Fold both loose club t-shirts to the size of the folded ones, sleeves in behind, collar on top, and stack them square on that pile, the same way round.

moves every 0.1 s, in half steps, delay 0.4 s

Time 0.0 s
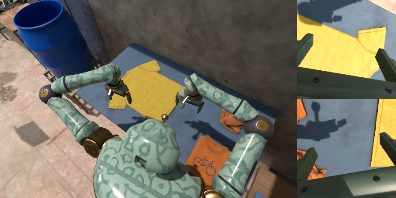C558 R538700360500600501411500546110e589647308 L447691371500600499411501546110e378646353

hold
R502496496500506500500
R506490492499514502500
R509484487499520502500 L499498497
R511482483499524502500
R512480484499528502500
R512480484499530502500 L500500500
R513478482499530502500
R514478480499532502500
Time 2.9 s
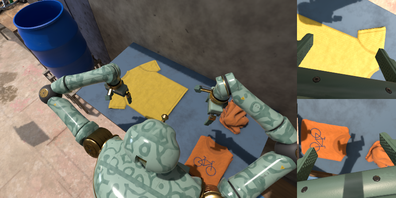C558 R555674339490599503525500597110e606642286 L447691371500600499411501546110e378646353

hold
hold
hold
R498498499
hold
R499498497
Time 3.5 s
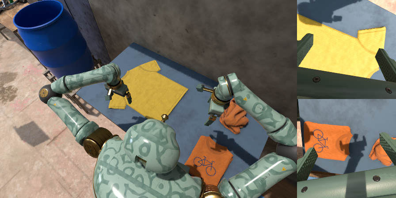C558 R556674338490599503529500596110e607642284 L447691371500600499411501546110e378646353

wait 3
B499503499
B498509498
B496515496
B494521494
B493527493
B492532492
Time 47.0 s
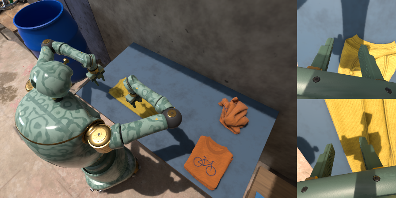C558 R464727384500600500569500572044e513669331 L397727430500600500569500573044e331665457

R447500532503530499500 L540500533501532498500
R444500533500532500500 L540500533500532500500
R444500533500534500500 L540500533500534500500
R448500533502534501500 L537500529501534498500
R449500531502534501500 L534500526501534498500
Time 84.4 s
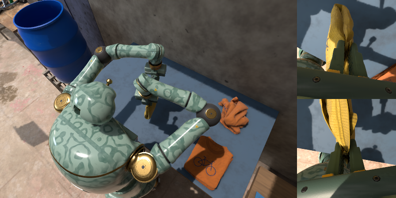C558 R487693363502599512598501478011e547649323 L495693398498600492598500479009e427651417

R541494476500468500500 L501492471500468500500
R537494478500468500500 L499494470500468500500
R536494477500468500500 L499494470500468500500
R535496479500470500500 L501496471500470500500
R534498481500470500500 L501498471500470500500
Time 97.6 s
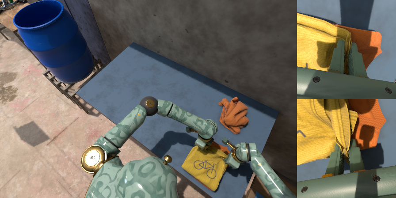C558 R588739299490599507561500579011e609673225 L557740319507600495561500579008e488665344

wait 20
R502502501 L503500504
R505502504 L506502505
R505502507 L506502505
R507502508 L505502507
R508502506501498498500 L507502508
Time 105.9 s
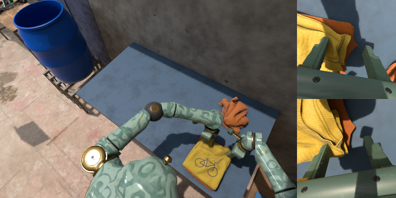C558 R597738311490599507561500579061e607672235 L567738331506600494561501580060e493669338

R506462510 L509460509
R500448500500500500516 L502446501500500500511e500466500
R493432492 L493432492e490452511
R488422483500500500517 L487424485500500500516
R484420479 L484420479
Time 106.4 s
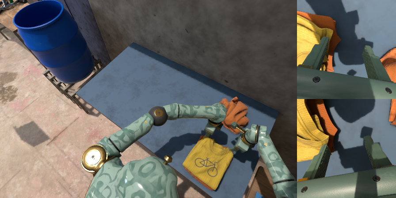C558 R602735318491599507561500579061e605671242 L572735338507600494561500580066e498670333

R482422478500500500516 L483422476500500500517
R484428479 L482428478
R486440480 L485440481
R490466488 L492466489
L497490496
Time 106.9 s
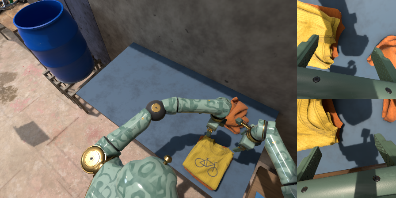C558 R601717315491599508561500579094e606661239 L571717336507600494561500580093e495659336

hold
hold
hold
hold
L499498497
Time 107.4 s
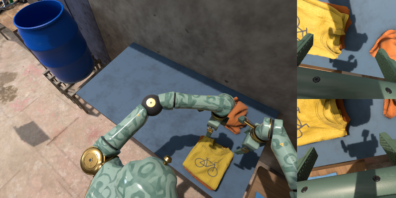C558 R598704312491599508561500579110e606655235 L568705332507600495560500580110e492651337

hold
hold
L498500499
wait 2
B501500499
B503500497
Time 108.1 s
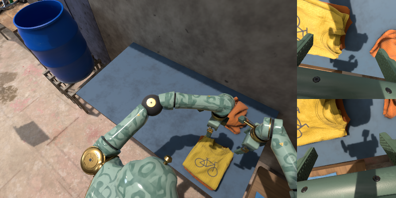C558 R598705312491599507561500579110e606655235 L568705332507600494561500580110e492651337

B507501493
B510501489
B513501486
B516501484
B518501481
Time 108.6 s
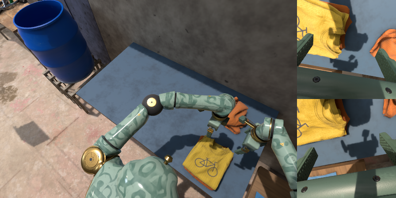C558 R598704311491599508562500579110e607655235 L569705332507600494561500579110e493651337

B519501480
B520502480
B520502479
R498498499 B519501479
B518501481
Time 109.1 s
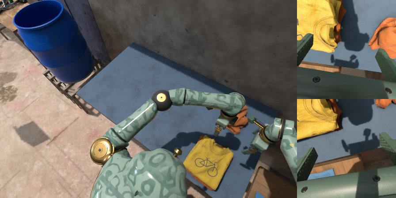C558 R608705311491599508566500575110e611655234 L580705333506600494566500575110e503651342

B516501484
B514501486
B511501489
B508501492
B504500495
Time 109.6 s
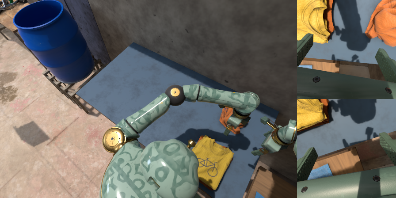C558 R619705308492599509572500570110e616655232 L593705333506600493571500570110e517651348

hold
hold
hold
hold
hold
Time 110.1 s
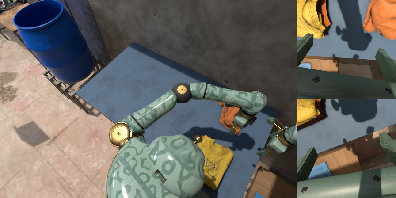C558 R624705308492599509574500567110e619655231 L598705333506600493573501568110e524651351

hold
L494498508500492500496
L489500519500482500492
L486500524501476503500
L486500524501476503495
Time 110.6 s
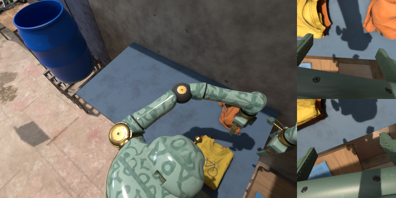C558 R624705307492599509574500567110e619655231 L598705333506600493573500568110e524651351

L485502526501474503500
L484504528501472503495
L484504528501470503500
L486504529501468503494
L486506529501466503500
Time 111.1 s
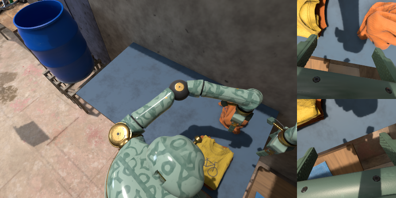C558 R624704307492599509574500567110e619655231 L595705338506600495560501580097e522650354

L485508531501466503494
L486510529501466503500
L489510528501464503493
L491512527501464503500
L492512525501464503494
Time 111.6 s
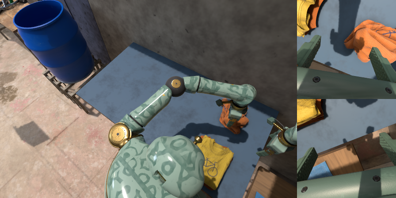C558 R624704307492599509574500567110e619655231 L592707346504600497533502594079e518648358

L493514523501464503500e498494499
L495514524501464503493
L497514523501462503500
L499518520501464503494
L503518517502464501500
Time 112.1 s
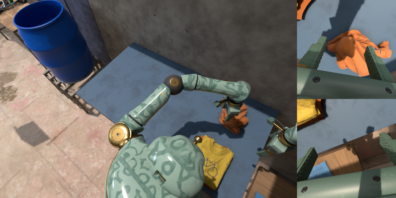C558 R624704307492599509574500567110e619655231 L589711354503600499500501600067e516648361

L505518516500464500495e504522502
L506518514497466496500
L508522515495468491495
L509526513496470489500
L508530511496470489496
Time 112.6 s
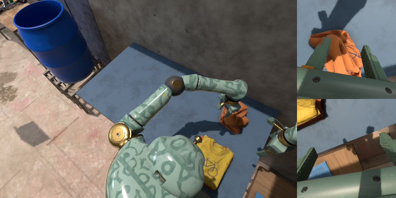C558 R624705307492599509574500567110e619655231 L589716360501600500465500594048e517649360

L508530511496472489500
L508530511496472489496
L509530509495474491500
L510528507495476491497
L507528508495478491500
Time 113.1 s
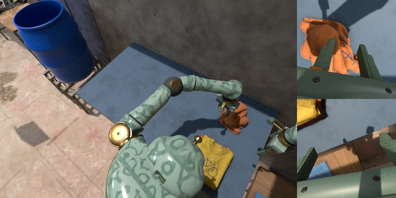C558 R624704307492599509574500567110e619655231 L592723363509600497439508579040e516654362

L506524505497482492500
L503512504500490496500
hold
L500498500500500500500
hold
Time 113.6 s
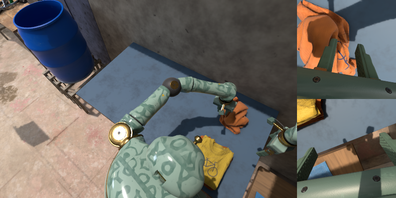C558 R624705307492599509574500567110e619655231 L594731366518598496424516563033e515658365

hold
L502514501
L505532503
L508544502
L508546502498498499500
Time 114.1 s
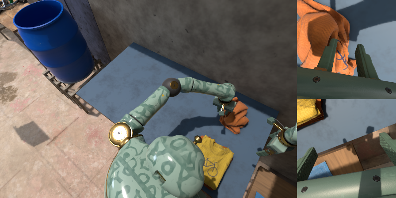C558 R624704307492599509574500567110e619655231 L595732366519598497422517561033e515659365

L507548499
L508548497e515528483
L507542495
L508536493
L504520497
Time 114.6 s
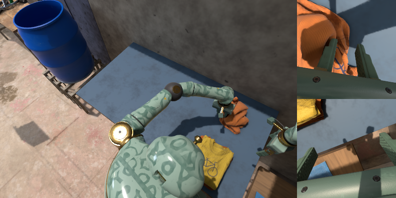C558 R624705307492599509574500567110e619655231 L597742367519598496422518560033e517666363

L501506498
hold
hold
hold
hold
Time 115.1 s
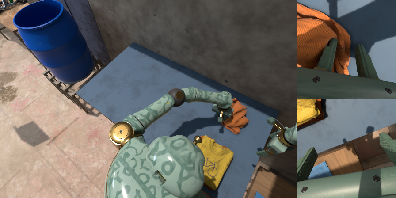C558 R624704307492599509574500567110e619655231 L598751366519598496422518560033e520673359

L500502500
L500504500
L500504500
L501504498
hold
L498502499
L498502499
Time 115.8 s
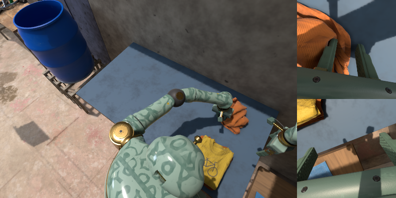C558 R624704307492599509574500567110e619655231 L598752366519598496422518560033e520674359

L498504499500500500493
hold
hold
hold
L500502500502500501494
hold
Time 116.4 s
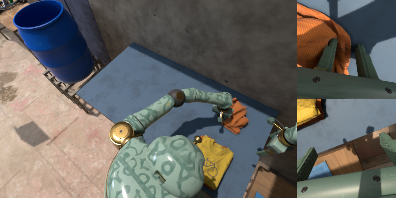C558 R624704307492599509574500567110e619655231 L599753365520598496422518560026e520674359

hold
L498502499
L498504499
hold
L500504500499500502497
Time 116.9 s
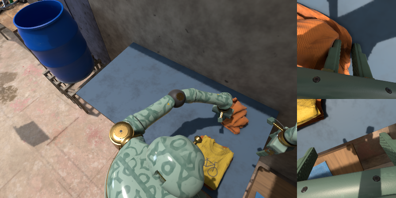C558 R624704307492599509574500567110e619655231 L599753365520598497422518560020e521674358

L500504500499500502509
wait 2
L498504499500500500492
hold
L497506501502500501500
L497506501
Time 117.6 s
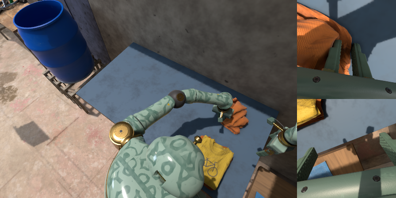C558 R624704307492599509574500567110e619655231 L599753365519598496422518560019e521675358

L497506501502500501494
L497506501500500500494
L497506501
hold
L497506501501500503500
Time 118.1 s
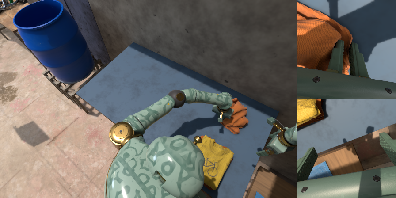C558 R624704307492599509574500567110e619655231 L599753365520598496422518560003e521675358

hold
hold
hold
hold
hold
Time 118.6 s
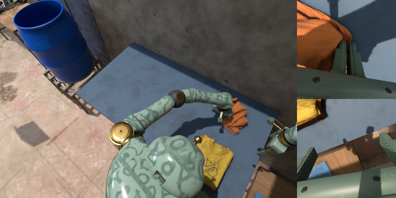C558 R624704307492599509574500567110e619655231 L599753365520598496422518560003e521675358

hold
hold
L498504499
hold
L497506501
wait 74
R495496497497492496500 L495500502
R491492496495484496500 L491492505
R487488496495480493500 L487486509
R487488496493478492500 L485482508
R485488499493476492500 L483480507502502501500
R481490502493474492500 L479482512
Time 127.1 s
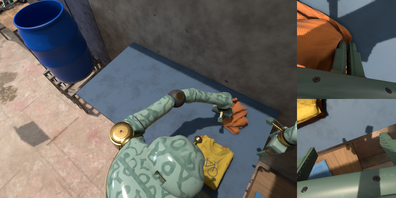C558 R623704307493599508571499570110e619654231 L598753366519598496422518560003e521674359

R479492506495472496500 L474484512501500503500
R478492509497470496500 L467484513501500507500
R475492514498468499500 L458484513502500510500
R471492517500468500500 L451486514502500510500
R467494522502466501500 L443488516502500510500
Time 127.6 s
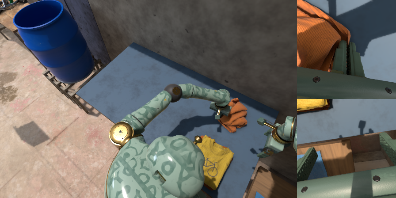C558 R619701307499600501554500584110e618650234 L594748368519598497422517561003e516670364

R465494525502464501500 L438488517502500510500e465468525
R464494527500464500500 L432486516502500510500
R464494527500464500500 L428488516501500512500
R464496527500464500500 L428490516501500512500
R464498527500464500500 L430490515501500512500
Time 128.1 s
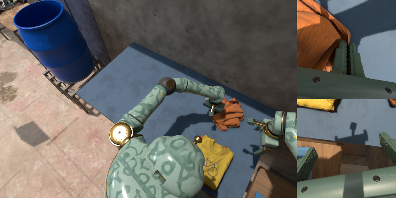C558 R612700312500600500525500597110e616647239 L581745372511599499421509561003e509664370

R465498525500466500500 L432490516e452490525
R466498523500466500500 L434492517502500505500e445496526
R467498522500466500500 L437494516
R470500521501466503500 L439494515
R472500520501468503500 L442494514499500502500
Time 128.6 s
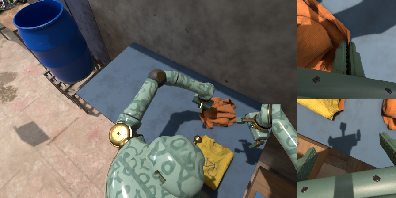C558 R603699320500600500491500600110e613645247 L562742377502600500421501561003e498656377

R472500522500468500500 L441494516
R471498519500470500500 L442494514
R471498517500472500500 L445494513e443504512
R474498516500472500500 L447494512e446514511
R476500517500474500500 L449496513e445512508
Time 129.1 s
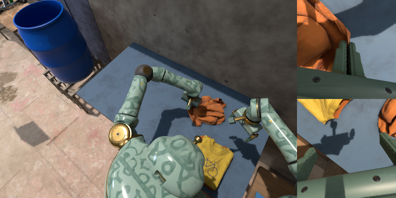C558 R595699326500600500460500592110e610644254 L546740381500600500421500561003e482654383

R478500518502476501500 L452498512
R480498514502476501500 L455498509
R481498511500478500500 L458498508
R481500511500482500500 L465498507
R489500508500490500500 L478500505
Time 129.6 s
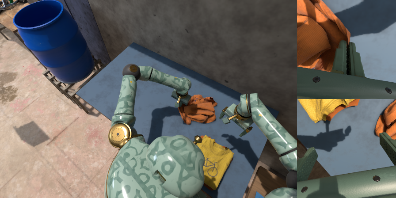C558 R587699331500600499437500578110e606643261 L531739385500600500421500561003e466655387

hold
hold
R499498497 L501498498
hold
hold
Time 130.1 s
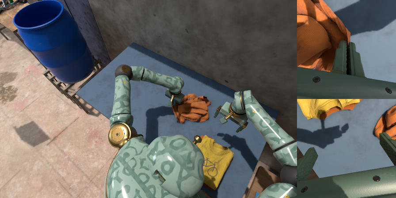C558 R583699334500600500426500567110e603643265 L523739387500600500421500561003e457656387

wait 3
B499505504
B498515512
B496527522
B493536530
B492541534
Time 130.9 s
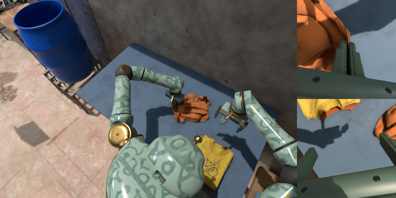C558 R584699334500600500426500567110e603643265 L523739387500600500421500561003e457656387

B492542534
B493539532
B494532526
B496523519
B498511509
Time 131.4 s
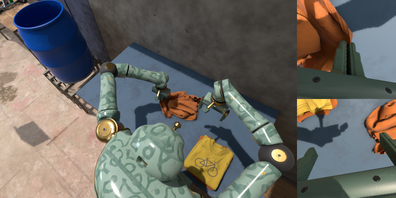C558 R563699351500600500421500561110e589643284 L499739398500600500416500554003e433656393

hold
hold
hold
hold
hold
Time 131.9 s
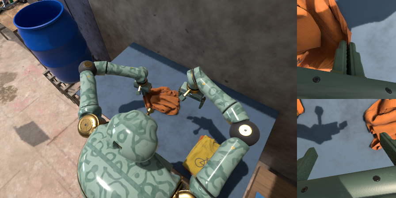C558 R542699367500600499416501554110e573643301 L473739408500600500411500546003e408656397

hold
hold
hold
hold
R504498495502506501500 L501482498501506498500
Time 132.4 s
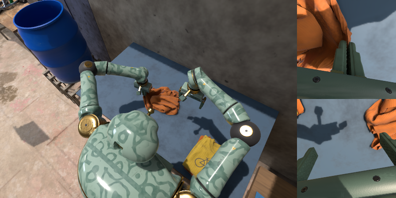C558 R542699366500600500416500554110e574643301 L474739408500600500411500547003e409656397

R509496491503510504500 L501464498502514496500
R511494487503514504500 L501454498502518496500
R510494489503516504500 L501452498502518496500
R510494489502516505500 L501450498503520495500
R510492489502516505500 L501448498503520495500
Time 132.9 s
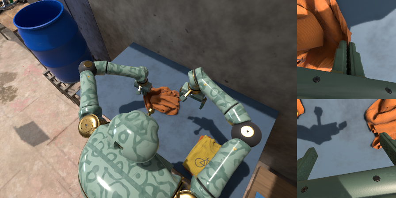C558 R543699366499600500417499556110e574643300 L474737408501600500413501549003e408656396

R507492490504516506500 L502444496503522495500
R507492490504518506500 L502442496503524495500
R503492490503520508500 L502440496505524494500
R499490493504522511500 L504436497507524490500
R495488491503524513500 L504434497510526489500
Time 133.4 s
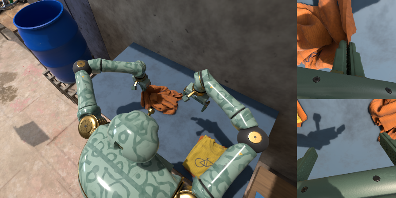C558 R546697363495600503427494568110e579644296 L475723407506600502424503565003e403652394

R495486491504526515500 L504434495510528489500
R495488491503528517500 L504432495511528487500
R494486490503528517500 L505430494512528488500
R494484490505528518500 L505430494512528488500
R494486490505528518500 L505428494512530486500e482488487
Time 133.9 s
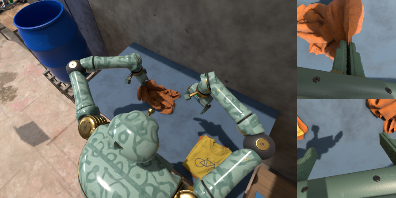C558 R546694361487599508443485581110e583646291 L476706407515599506442504581003e397649392

R495486493502528519500 L505426494512530486500e482488487
R494484495502528519500 L506426492513530486500e484488488
R494484495504530520500 L506426492513530486500e489490490
R494484495504528520500 L506426492513528486500
R493482496501526521500 L505426494517528488500
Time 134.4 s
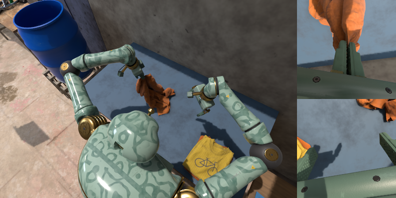C558 R545691359474595517470475592110e588651285 L477687405530595511466500594003e391646388

R492482498497524523500 L504424495519526489500
R489484499497522523500 L507424495519524489500
R491484500499522524500 L507424495521524490500
R491482500499524524500 L505426494521524490500
R488482501497522523500 L505428494519524489500
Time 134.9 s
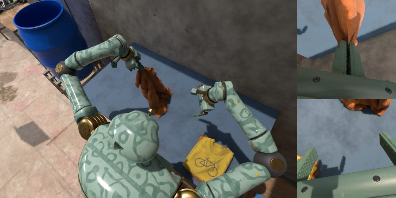C558 R543686358462588528500470595110e592656279 L479667404544589514492488599003e388644386

R487482503497522523500 L505428494519524489500
R490484502497522523500 L504428495519524489500
R490484502499520524500 L505430494519522489500e503484495
R488484501500518522500 L505430494519520489500e505480494
R489482499499516520500 L503434495515516492500
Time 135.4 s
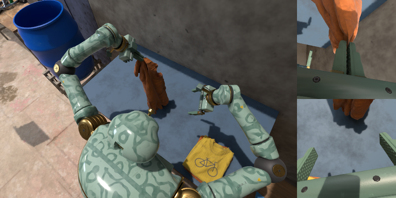C558 R540682358450579536527475593110e594661275 L481647403557581518513470595003e388640385

R489482499499512520500 L502436496513512495500
R488484501499508520500 L502438496513510495500
R490484502499508520500 L503440495512510495500
R488484501499508520500 L502442496512508495500
R489486499500508518500 L502444496512508495500
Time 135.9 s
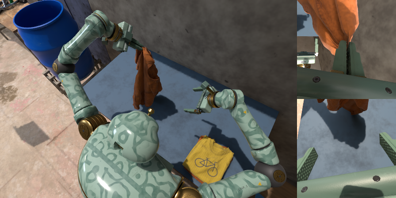C558 R538677359441568544547484587110e596666272 L482629402566572519526454585003e390635383

R491486500501508516500 L502448496509508495500e521484502
R491486500499508515500 L502450496509506495500
R491488500499508515500 L503456499509506495500
R491488500500506513500 L501460498508506497500
L501474498505504498500
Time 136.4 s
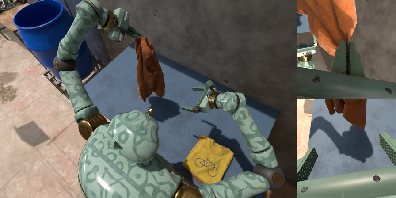C558 R535674359434557549556494583110e596671271 L482613401571567520531444577003e395629382

hold
R498498499500500500500
hold
hold
hold
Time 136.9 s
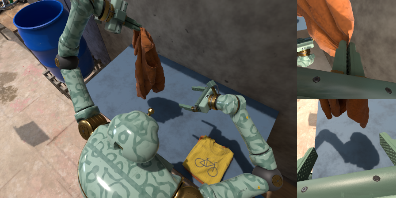C558 R533671359431550552560500580110e596673270 L483603401574564521533439572003e400625382

hold
hold
hold
hold
hold
